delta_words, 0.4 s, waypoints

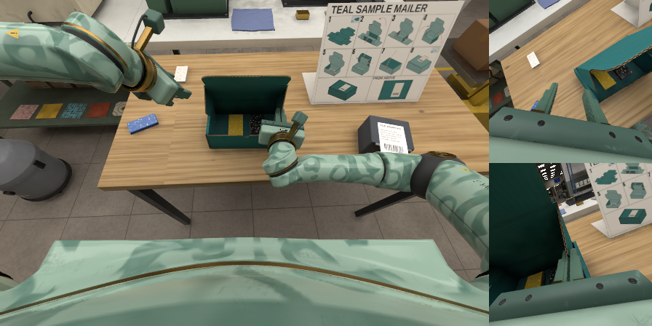R 104 412 386, 9 21 97, 99 8 -11, 2. L -162 305 375, 18 74 64, 72 34 -60, 48. Base. Head 0 62. Camera 1378, 0 88 47, 100 0 0

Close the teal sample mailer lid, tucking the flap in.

R right 0 tipaway 0 close 2 L right 38 up 39 away 26 tipnear 14 cw 17 tipleft 21 E499500
